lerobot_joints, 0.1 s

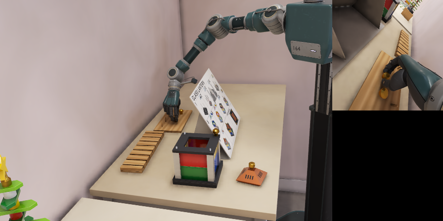R joints 44 82 -90 69 158 -40 -102, 390 -514 34, 0 0 -100, 74 67 0, 18, tips 15 29 124, 24 61 126, 6 63 125, -9 40 62, -21 39 56. Torso joints 817. Base. Camera 1222 892 714, -45 -81 -36, -85 51 -9
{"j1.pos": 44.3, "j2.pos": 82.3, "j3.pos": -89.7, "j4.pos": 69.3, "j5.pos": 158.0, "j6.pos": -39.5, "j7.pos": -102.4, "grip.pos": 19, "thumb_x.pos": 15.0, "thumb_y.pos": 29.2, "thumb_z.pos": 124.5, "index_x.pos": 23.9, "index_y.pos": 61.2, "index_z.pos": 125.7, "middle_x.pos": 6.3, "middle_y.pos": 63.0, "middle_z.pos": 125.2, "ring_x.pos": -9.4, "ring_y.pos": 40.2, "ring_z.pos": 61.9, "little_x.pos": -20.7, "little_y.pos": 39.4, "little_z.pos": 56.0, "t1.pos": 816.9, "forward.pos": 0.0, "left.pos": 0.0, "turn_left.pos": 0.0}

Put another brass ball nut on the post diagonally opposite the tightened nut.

{"j1.pos": 44.3, "j2.pos": 82.3, "j3.pos": -89.7, "j4.pos": 69.3, "j5.pos": 158.0, "j6.pos": -39.6, "j7.pos": -102.4, "grip.pos": 3, "thumb_x.pos": 16.0, "thumb_y.pos": 42.2, "thumb_z.pos": 121.0, "index_x.pos": 22.7, "index_y.pos": 54.9, "index_z.pos": 123.8, "middle_x.pos": 6.2, "middle_y.pos": 58.1, "middle_z.pos": 123.3, "ring_x.pos": -9.4, "ring_y.pos": 40.1, "ring_z.pos": 59.0, "little_x.pos": -20.4, "little_y.pos": 39.8, "little_z.pos": 54.7, "t1.pos": 816.9, "forward.pos": -0.1, "left.pos": 0.0, "turn_left.pos": 0.0}
